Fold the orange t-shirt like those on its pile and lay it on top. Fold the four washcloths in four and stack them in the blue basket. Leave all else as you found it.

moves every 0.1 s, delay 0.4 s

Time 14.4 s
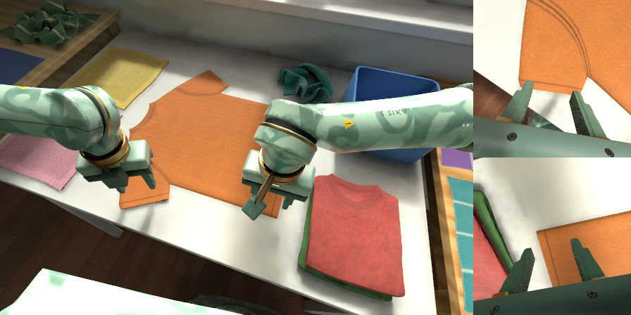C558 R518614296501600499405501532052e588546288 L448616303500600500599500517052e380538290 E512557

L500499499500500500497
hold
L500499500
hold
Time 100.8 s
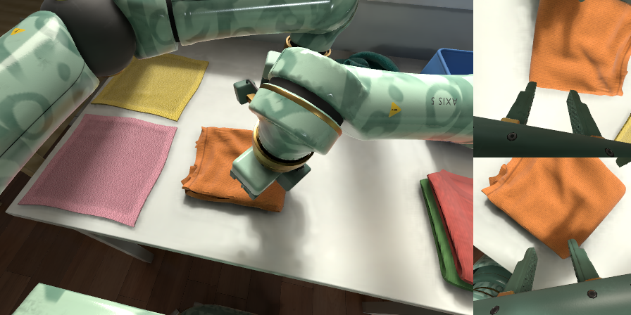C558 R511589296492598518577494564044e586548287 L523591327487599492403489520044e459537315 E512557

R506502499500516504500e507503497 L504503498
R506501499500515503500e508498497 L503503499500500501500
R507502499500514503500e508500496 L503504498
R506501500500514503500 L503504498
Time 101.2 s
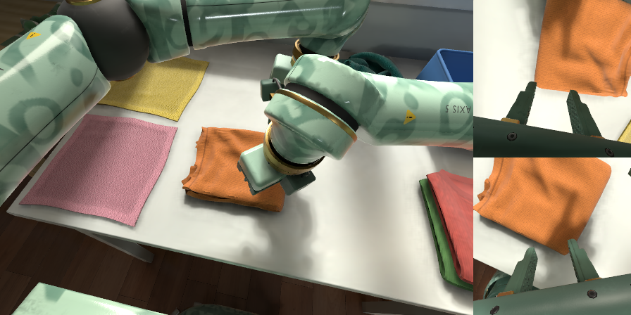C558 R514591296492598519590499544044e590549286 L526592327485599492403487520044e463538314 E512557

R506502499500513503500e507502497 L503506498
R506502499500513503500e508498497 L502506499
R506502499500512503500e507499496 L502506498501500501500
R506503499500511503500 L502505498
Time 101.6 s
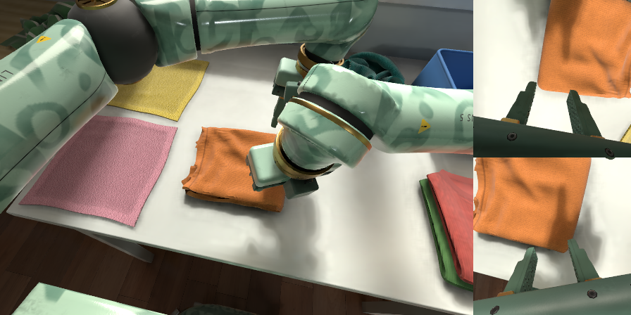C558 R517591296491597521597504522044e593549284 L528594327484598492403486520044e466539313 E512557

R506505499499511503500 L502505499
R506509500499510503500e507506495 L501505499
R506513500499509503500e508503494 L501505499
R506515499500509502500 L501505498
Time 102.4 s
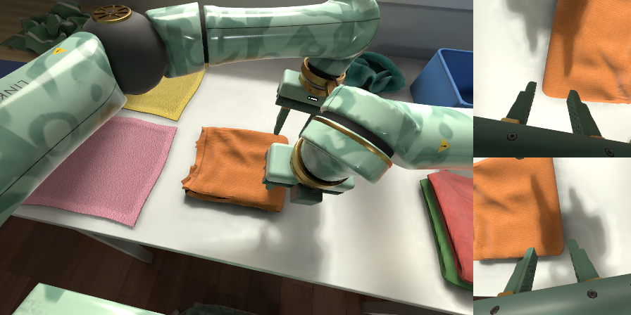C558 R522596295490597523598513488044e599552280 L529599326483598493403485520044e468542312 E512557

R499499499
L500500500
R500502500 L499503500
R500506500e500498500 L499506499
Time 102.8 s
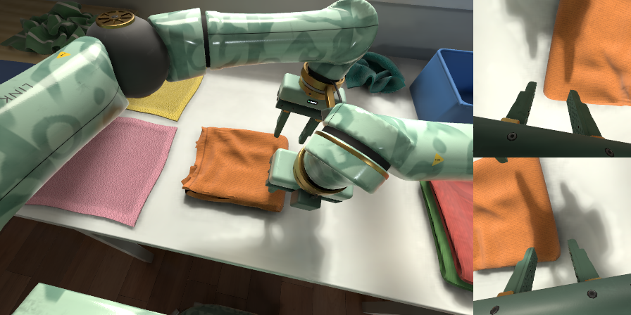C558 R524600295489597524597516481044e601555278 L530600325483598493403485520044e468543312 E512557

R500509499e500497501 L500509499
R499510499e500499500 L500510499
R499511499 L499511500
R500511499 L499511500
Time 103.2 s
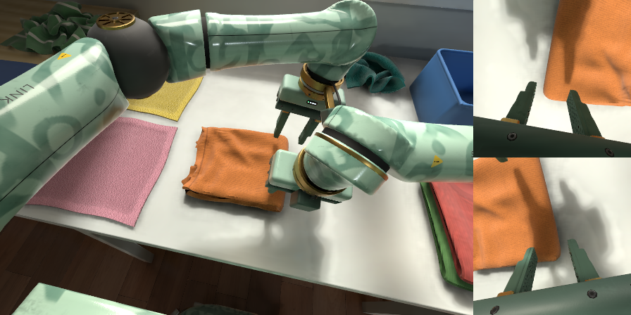C558 R524601295489597524597516481044e601555278 L529601326483598493403485520044e468543312 E512557

R500512499 L500512499
R500511500 L500511499500500501500
R499509500 L499509500
R499507500 L500507500
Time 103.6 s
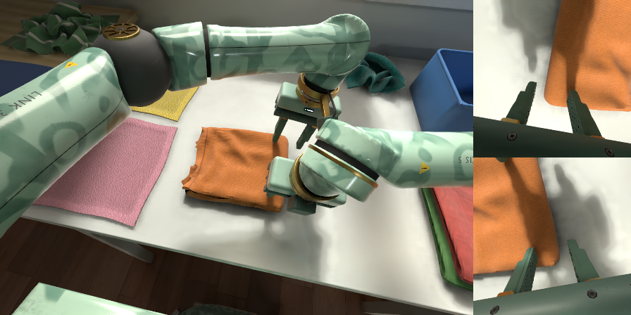C558 R523606295489597524597516481044e601555278 L529606326483598493403485520044e468546311 E512557

L500504499
R500502499500500500503
R500502499499500500503
hold
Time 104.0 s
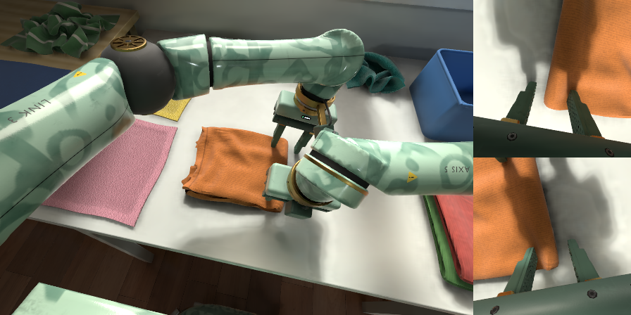C558 R523610296489597524597516481044e601558277 L529610326482598493403484520044e469549311 E512557

R501502499
hold
hold
hold
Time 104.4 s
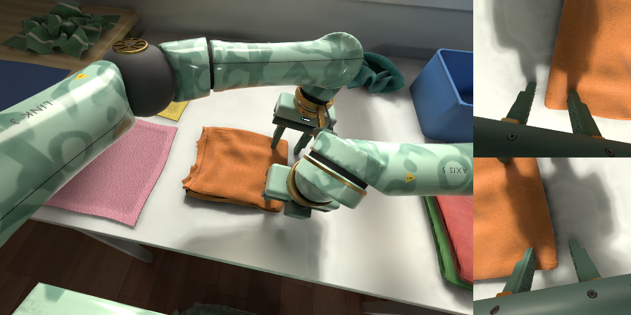C558 R523611296489597523597516481046e601559277 L529611326482598493403484520044e469550311 E512557

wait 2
L500501500
R501501499500501499493 L500501500500500499495
R500501499 L499501500
R498501500500500500494e498495503 L498500500500500500494
R497501500 L497500500
R498500500500500500493 L497500500500500500493
R497500500 L496500501
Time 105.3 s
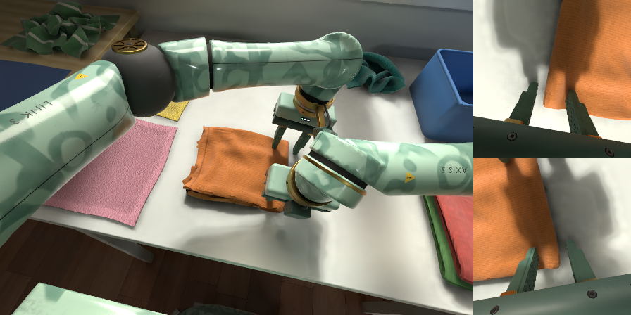C558 R523611296489597524597516480039e601559277 L529611326483598493403484520040e469550311 E512557

R497501500500500499492 L497500501500500500492
R497501500 L497500501
R497501500500500499493 L496501500499500499492
R497501501 L496501500
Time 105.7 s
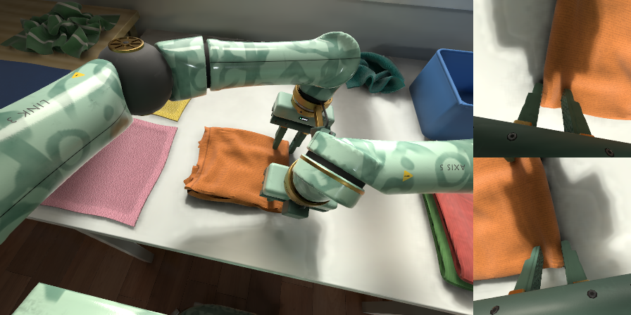C558 R522610296489596524597516480026e600557278 L528611326482598493403484520027e468550311 E512557

R496501501499500500492 L497501500500500500493
R497501500499500500493 L497501501500500500493
R497502500500500500495 L496501501500500500495
R497501500500500500495 L496501501500499500495
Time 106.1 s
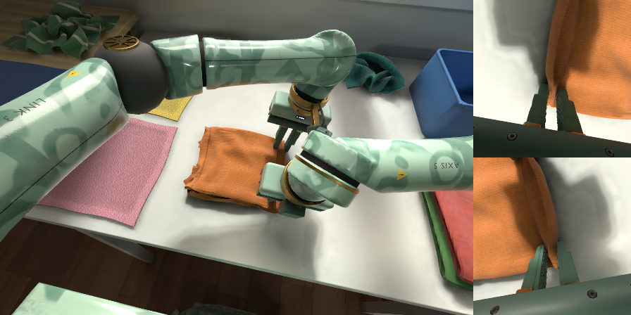C558 R521610296489596524597515480015e598557279 L527610326483598493403485520014e466550312 E512557

R497501500 L496501501
hold
hold
hold
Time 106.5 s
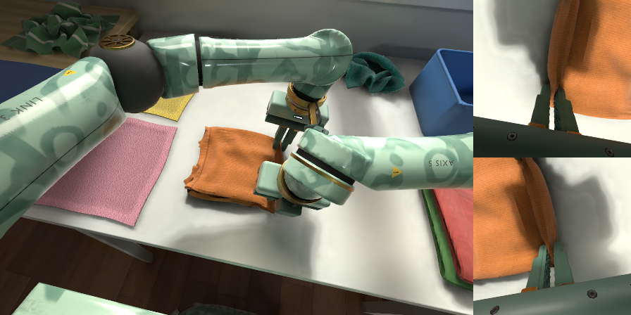C558 R519610297489596524597516480007e597557280 L526610326483598493403485520008e465550312 E512557

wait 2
R498495499 L498494500
R497488500 L497487501
R496483500 L496482501
R495481500500500499500 L495480501
R494478501 L494478500500500499500
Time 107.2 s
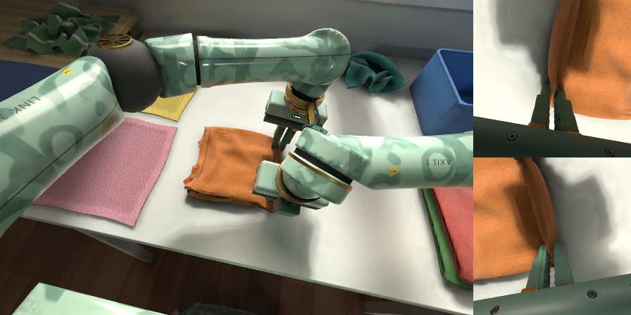C558 R519610297489597524597516480007e597557280 L525610326483598493403485519008e464550312 E512557

R493477501 L493476501
R492476501 L492475501
R492475501499500499500 L492474501
R490474502 L490474502
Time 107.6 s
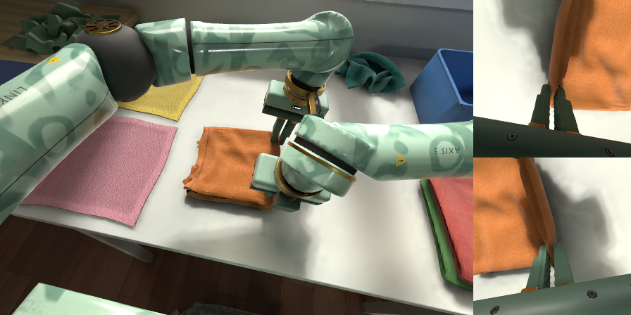C558 R518603297490597524597515480007e595553282 L524604327483598493403485519008e462545314 E512557

R488474502500500499500 L488474502499500499500
R486475502500500499500 L487474502499500498500
R485475502500500498500 L484474502500500498500
R482476503500500498500 L482475503500500498500
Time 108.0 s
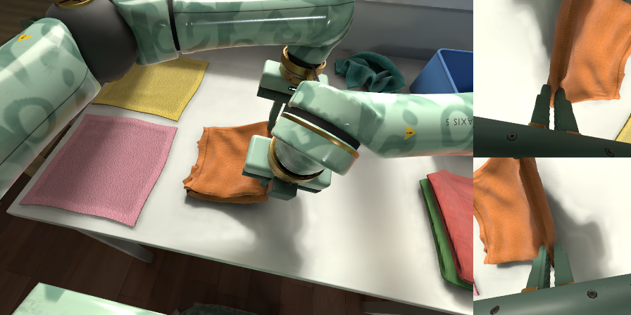C558 R514593297490597523597514480007e591547285 L520593327484598493403486519008e458538315 E512557

R480477504500500498500 L480476503499500498500
R479477504500500498500 L479476504499500498500
R479477504499500497500 L478476504499500498500
R480477504 L479477503499500498500
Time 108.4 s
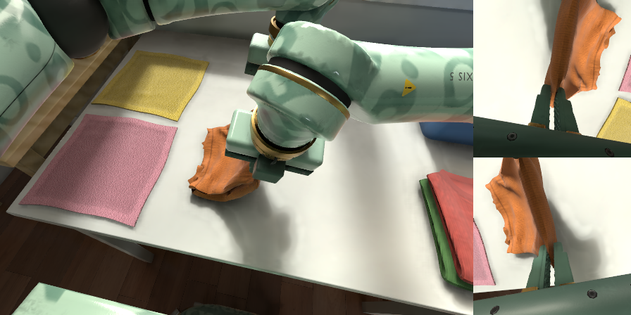C558 R509583298492597523597512480007e584539289 L515582328486599493403488520008e451531316 E512557

R481477504500499498500 L480477504500500498500
R483478503500499498500 L483478503500499498500
R485478503500498498500 L484477503499498497500
R487478503500498497500 L485478504499498497500
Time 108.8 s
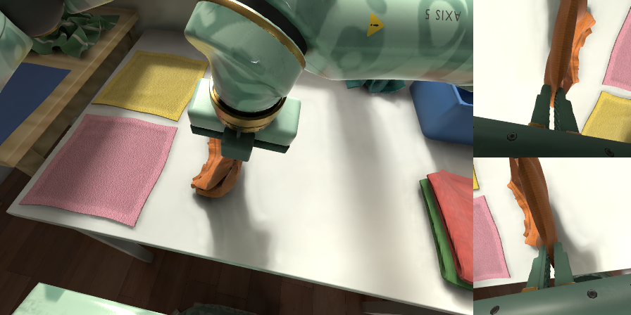C558 R500573300496597522598509480007e574530292 L506572330489599491402491520008e442525316 E512557

R488479504500498497500 L486479504500498497500
R488481504500498498500 L488481504500498498500
R490482503500498498500 L489483503499498498500
R492484503500499498500 L490485503
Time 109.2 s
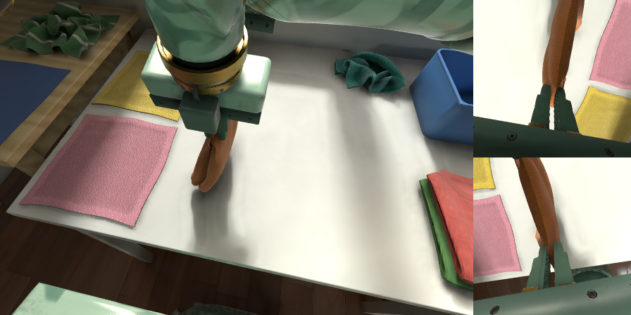C558 R492562302499598521598505482007e563519291 L497562332494599491402496518008e432519315 E512557

R493487502500499498500 L492487502500499499500
R496492501 L495492501500499499500
hold
hold
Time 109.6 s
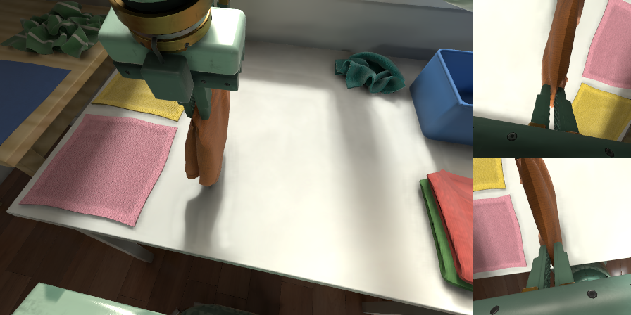C558 R488555304502598521599502484007e558514290 L493555334497599490401499516008e428515314 E512557

hold
hold
hold
hold
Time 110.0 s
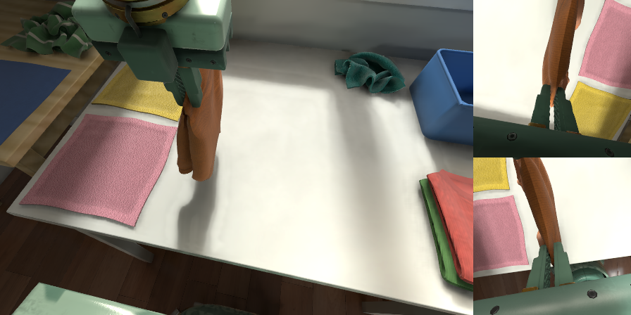C558 R486551304503598521599500485007e555511289 L490551335499599490401500514008e426514313 E512557

hold
hold
hold
hold
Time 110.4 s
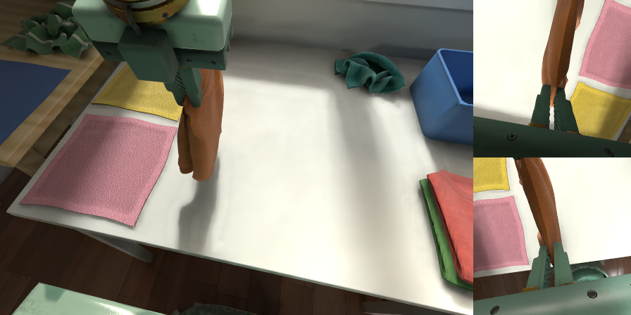C558 R486552304503598521599500485007e555511289 L490551335499599490401500515008e426514313 E512557

hold
hold
hold
hold
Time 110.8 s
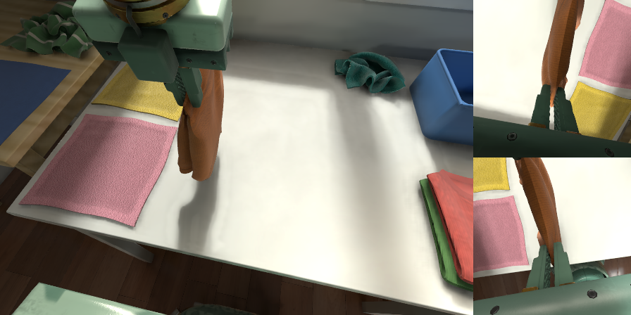C558 R486552304503598521599500485007e555511289 L490551335499599490401500515008e426514313 E512557

R500499500500499500500 L500499500
R503497502500496499500 L499497503500496499500
R506496505500493498500 L497496506501492498500
R508495508501490498500 L496495508501490497500
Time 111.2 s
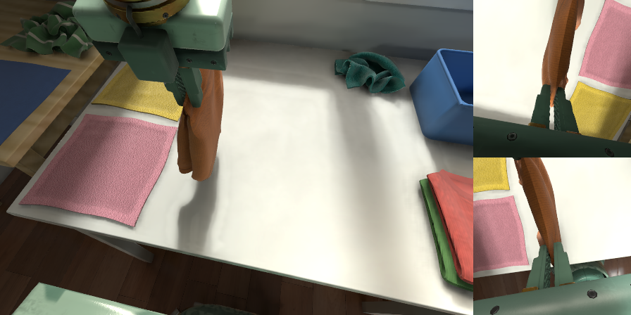C558 R486552304503598521599500485007e555511289 L490551335499599490401500515008e426514313 E512557

R509494510501488497500 L495494509501489497500
R510493511500487497500 L496493510501487497500
R511493513501487497500 L496493511501486497500
R512494515501485496500 L496493512501485497500
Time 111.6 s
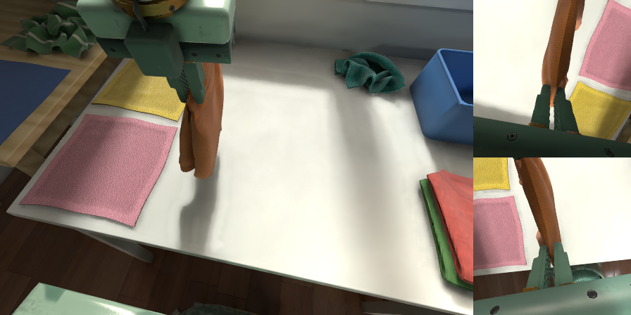C558 R487551306503598521600499490007e556510289 L490551336500599490400501509008e425514312 E512557

R513493516501484496500 L496493513501485496500
R513493518501484496500 L497494514501484496500
R514494519501483496500 L497494515501483496500
R515495521501482496500 L498495515501482496500
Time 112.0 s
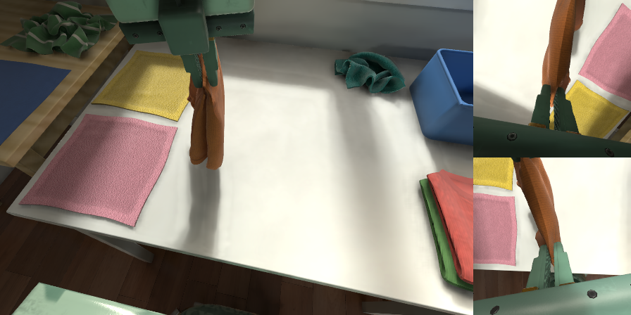C558 R491548311503597523599495509007e560507288 L488548341507599492401506491007e423513312 E512557

R516496522501482496500e509499499 L499496515501481496500
R516497523502482496500e510502500 L500497515502482496500
R516498525503481496500 L501498516503482496500
R516498526504481496500 L502498516504481496500
